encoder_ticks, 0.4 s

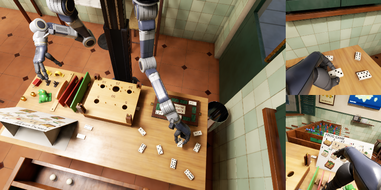R joints 14 -13 41 138 57 -91 -11, 330 -271 1054, 30 40 -87, 95 -23 22, 96, tips 15 -12 123, 21 106 124, 4 106 125, -13 107 122, -28 104 102. L joints 17 26 9 60 -30 -45 84, 599 467 844, 53 -5 -85, -9 -100 1, 11, tips 16 -28 124, 15 -64 125, 7 -45 64, -10 -41 58, -22 -41 52. Torso joints 671. Base. Camera 833 253 1789, -48 -3 -88, -9 100 2
2208,1901,2519,3621,2701,1009,1926,96,15,-12,123,21,106,124,4,106,125,-13,107,122,-28,104,102,2238,2348,2150,2730,1705,1541,2998,11,16,-28,124,15,-64,125,7,-45,64,-10,-41,58,-22,-41,52,671,0,0,2048

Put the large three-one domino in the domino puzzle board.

2207,1901,2518,3620,2699,1009,1927,96,15,-12,123,21,106,124,4,106,125,-13,107,122,-28,104,102,2358,2238,2128,2899,2043,1542,2543,0,16,-44,120,17,-47,121,7,-45,63,-10,-42,57,-21,-42,51,671,0,0,2048
